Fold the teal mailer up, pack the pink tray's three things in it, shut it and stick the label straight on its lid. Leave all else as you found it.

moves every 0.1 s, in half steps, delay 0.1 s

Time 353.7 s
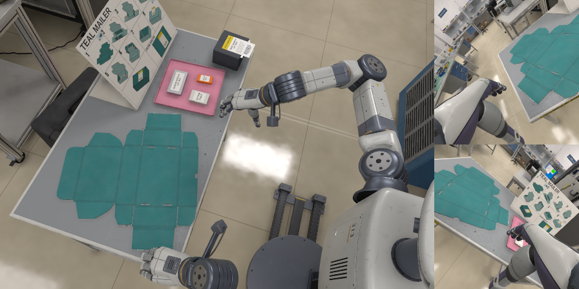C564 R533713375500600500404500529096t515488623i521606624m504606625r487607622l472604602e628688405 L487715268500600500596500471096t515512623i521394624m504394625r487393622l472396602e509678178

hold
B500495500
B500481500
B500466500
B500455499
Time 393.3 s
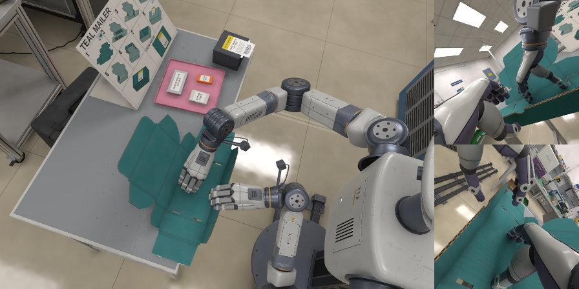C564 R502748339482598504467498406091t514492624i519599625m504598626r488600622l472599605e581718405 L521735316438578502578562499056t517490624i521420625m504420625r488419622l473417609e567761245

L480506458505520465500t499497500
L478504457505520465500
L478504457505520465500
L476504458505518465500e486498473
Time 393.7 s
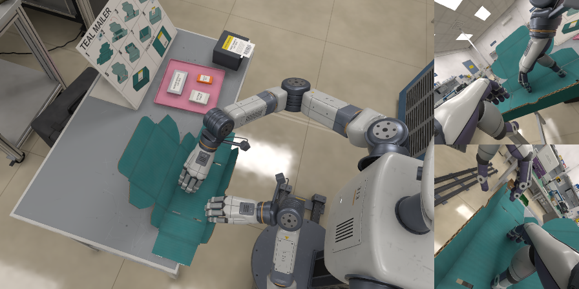C564 R502748339482598504467498406091t514492624i519599625m504598626r488600622l472599605e581718405 L519737307458590512590543490052t515487624i521420625m504419625r488419622l473417609e567761238

L475508456507518466500e487496469
L470510454510518467500e481494456
L466516451513518469500e480490437
L460520447515518468500e486490432
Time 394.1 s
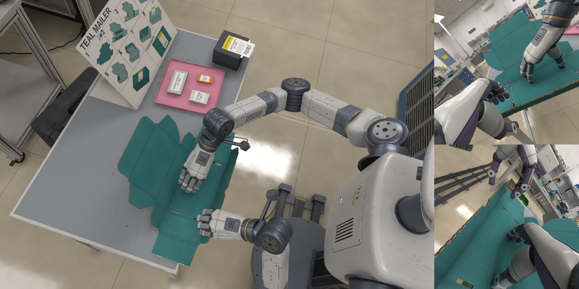C564 R502748339482598504467498406091t514492624i519599625m504598626r488600622l472599605e581718405 L515738298482596521595523480052t515487624i521420625m504419625r488419622l473417609e563760230

L461522449517516469500e501494441
L463522455517512473500
L474514470512508482500
L486508487
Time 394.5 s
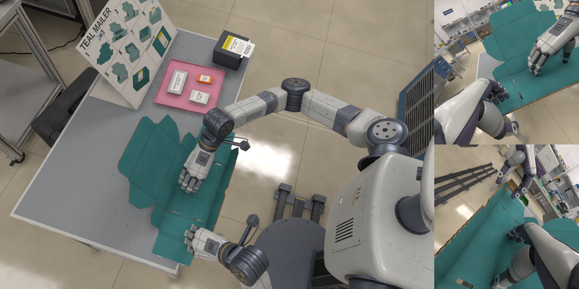C564 R502748339482598504467498406091t514492624i519599625m504598626r488600622l472599605e581718405 L509742289503594533596507472052t515487624i521420625m504419625r488419622l473417609e564759220

hold
L499504503500500500500
hold
L496502502
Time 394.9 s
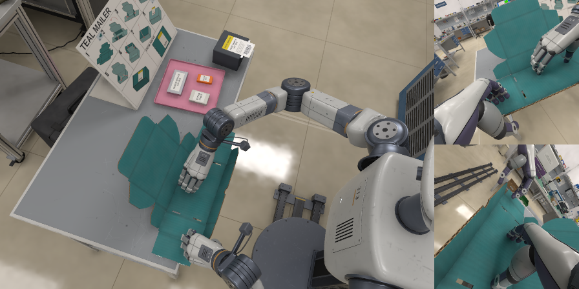C564 R502748339482598504467498406091t514492624i519599625m504598626r488600622l472599605e581718405 L508742288505594534595506470052t515487624i521420625m504419625r488419622l473417609e564759220

L489502505
L468502511500502500500
L449502524
L438502544
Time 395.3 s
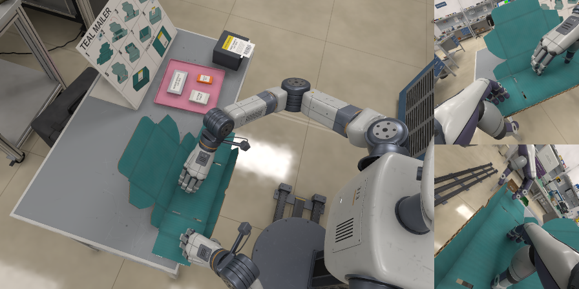C564 R502748339482598504467498406091t514492624i519599625m504598626r488600622l472599605e581718405 L505742289505594534595506470052t515487624i521420625m504419625r488419622l473417609e561758222

L444502563
L468502579e457484547
L492502584e460484534
L508502579500500500500e466482521
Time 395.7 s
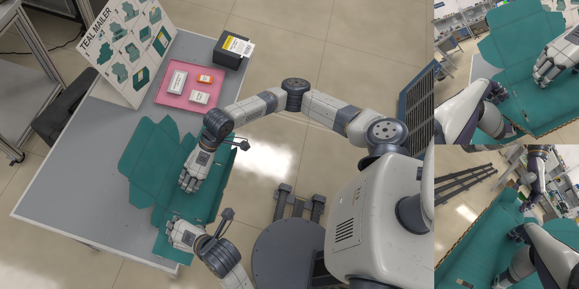C564 R502748339482598504467498406091t514492624i519599625m504598626r488600622l472599605e581718405 L497742302506594534595505469053t513488624i521420625m504419625r488419622l473417609e552755230

L508502555t502498501e469482504
L500502511t503499501e483488481
L487504464
R502526504 L474504433
